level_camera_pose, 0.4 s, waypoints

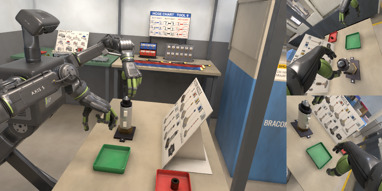R -135 397 728, 0 100 0, 95 0 30, 69, tips 15 5 124, 24 89 126, 6 88 125, -10 41 66, -21 39 60. L -49 357 998, 0 100 -1, -41 1 91, 49, tips 17 -15 124, 23 -79 126, 6 -80 125, -10 -41 62, -22 -40 57. Base. Camera 572, 2 35 94, 100 -6 0
R466599432500600500595500530069t500500500i500500500m500500500r500500500l500500500 L488589500500600499459501591049t500500500i500500500m500500500r500500500l500500500 B500500500

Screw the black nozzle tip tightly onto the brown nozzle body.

R466599432500600500595500530068 L486582513500600500447500585048t498500500m500502500r500500504l501501503
